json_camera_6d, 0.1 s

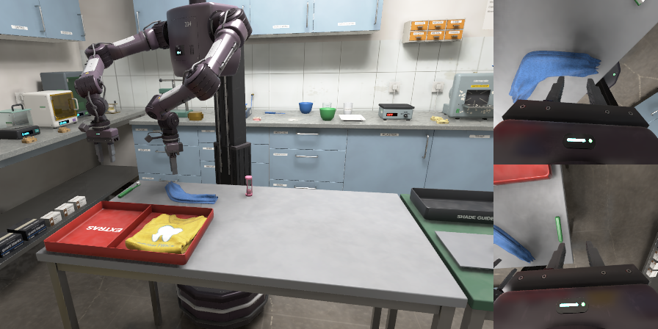R -559 -23 1227, 2 95 32, -98 -4 18, 40. L -305 23 1290, 5 96 26, -34 -23 91, 44. Base. Camera 509, -2 -95 -32
{"right": {"position": [-0.559, -0.023, 1.227], "rotation": [-0.185, 0.317, -0.930, -0.983, -0.036, 0.183], "gripper": 0.040}, "left": {"position": [-0.305, 0.023, 1.290], "rotation": [-0.938, 0.132, -0.321, -0.344, -0.231, 0.910], "gripper": 0.044}, "base": [0.000, 0.000, 0.000]}

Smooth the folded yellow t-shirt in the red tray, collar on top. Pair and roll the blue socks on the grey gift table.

{"right": {"position": [-0.559, -0.023, 1.228], "rotation": [-0.182, 0.317, -0.931, -0.983, -0.037, 0.180], "gripper": 0.040}, "left": {"position": [-0.320, 0.022, 1.308], "rotation": [-0.925, 0.144, -0.352, -0.376, -0.207, 0.903], "gripper": 0.044}, "base": [0.000, 0.000, 0.000]}
